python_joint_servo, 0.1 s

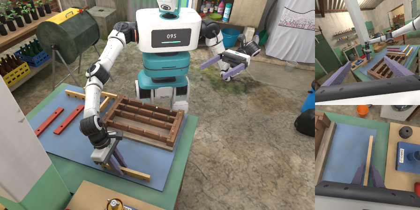R joints 73 28 -56 34 -101 82 -63, 664 -299 904, 16 32 -93, 89 -45 0, 26. L joints 11 28 23 135 -80 80 -36, 389 148 1172, 42 -90 -14, -90 -39 -19, 128. Torso joints 394. Base. Camera 1139 -240 1701, -72 13 -68, 16 99 2
right.servo_j([1.276, 0.485, -0.973, 0.597, -1.767, 1.429, -1.096])
right.gripper.move(0.026)
left.servo_j([0.185, 0.493, 0.408, 2.360, -1.404, 1.403, -0.627])
left.gripper.move(0.128)
torso.move(0.394)
base.move(0.000, 0.000, 0.000)

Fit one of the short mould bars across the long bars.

right.gripper.move(0.000)
